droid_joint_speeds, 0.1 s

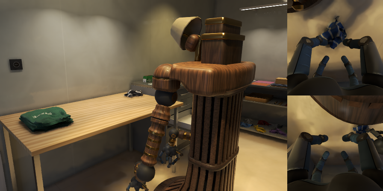R joints -38 -30 6 126 -2 -87 -12, 333 -139 379, 18 0 -98, 70 70 12, 70, tips 0 -45 179, 45 0 179, 0 45 179, -45 0 179. L joints -89 -22 43 83 11 -62 -9, 425 144 163, 13 -1 -99, -61 79 -8, 74, tips 0 47 178, 46 0 178, 0 -46 178, -46 0 178. Torso joints 88. Base. Camera -596 1129 1319, 68 -70 -22, -72 -69 0

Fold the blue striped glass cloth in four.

[0.00, 0.00, 0.00, 0.03, 0.00, -0.04, 0.00, 0.64, 0.000, 0.000, 0.000, 0.000, 0.000, 0.000, 0.000, 0.000, 0.000, 0.000, 0.000, 0.000, -0.12, 0.37, 0.53, -0.51, -0.05, 0.17, -0.76, 0.64, 0.000, -0.012, -0.017, -0.033, 0.000, -0.020, 0.000, 0.034, -0.020, 0.033, 0.000, -0.020, -0.015, 0.000, 0.000, 0.00]
